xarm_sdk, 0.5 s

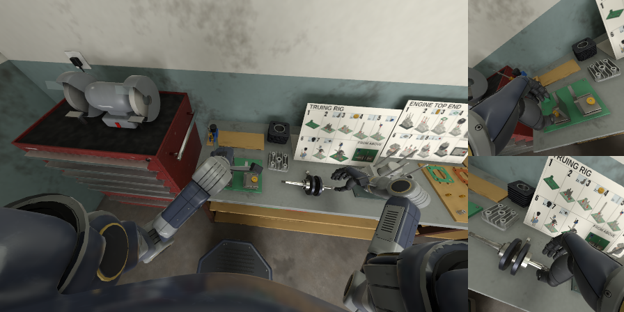R 436 -399 109, 1 26 -97, 100 -3 0, 37, tips 15 21 124, 21 72 125, 4 73 125, -12 74 121, -28 76 109. L 398 51 228, 13 -10 -99, -99 -13 -12, 37, tips 15 -21 125, 21 -73 125, 4 -73 125, -12 -74 122, -28 -76 109. Base. Camera 103 7 730, 56 6 -82, 11 -99 0
right.set_servo_cartesian([435.9, -399.4, 109.3, -179.9, -15.1, 88.4])
right.set_gripper_position(326)
right.move_thumb(15.0, 21.1, 124.1)
right.move_index(20.7, 72.4, 125.2)
right.move_middle(4.3, 73.5, 125.0)
right.move_ring(-12.2, 73.6, 121.5)
right.move_little(-27.9, 75.9, 109.2)
left.set_servo_cartesian([398.0, 51.5, 227.7, -173.3, -6.7, -83.5])
left.set_gripper_position(332)
left.move_thumb(14.8, -20.6, 124.5)
left.move_index(20.9, -73.3, 125.4)
left.move_middle(4.1, -72.9, 124.9)
left.move_ring(-12.3, -73.9, 121.7)
left.move_little(-27.9, -76.0, 109.2)
base.move(0.0, 0.0, 0.0)

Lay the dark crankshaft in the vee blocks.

right.set_servo_cartesian([436.2, -400.3, 109.4, -179.9, -15.0, 88.4])
right.set_gripper_position(332)
right.move_thumb(15.0, 20.3, 124.0)
right.move_index(20.7, 73.0, 125.0)
right.move_middle(4.3, 73.1, 125.0)
right.move_ring(-12.2, 73.5, 121.5)
right.move_little(-27.8, 75.7, 109.2)
left.set_servo_cartesian([414.0, -65.7, 187.1, -176.4, -10.2, -87.1])
left.set_gripper_position(331)
left.move_thumb(14.9, -20.4, 124.5)
left.move_index(20.8, -73.7, 125.9)
left.move_ring(-12.3, -73.8, 121.7)
left.move_little(-27.8, -75.9, 109.2)
base.move(-0.2, 0.0, 0.0)
